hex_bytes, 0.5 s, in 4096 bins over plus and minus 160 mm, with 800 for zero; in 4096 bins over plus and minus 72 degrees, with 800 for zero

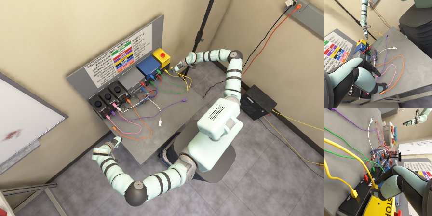R 156 1162 763, -39 82 42, -73 0 -68, 2, tips 14 28 104, 15 49 105, 5 38 53. L -202 1066 154, 0 100 0, -45 0 -89, 12, tips 13 -22 104, 13 -57 105, 5 -36 62. Base. Camera 1304, 5 94 34, 100 -6 0

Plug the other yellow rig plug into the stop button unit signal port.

7AC7F48697FF7F880AFFF7F978882A7E787C83E8008007F4800800800800800800D99800800800800800800800800800800800800
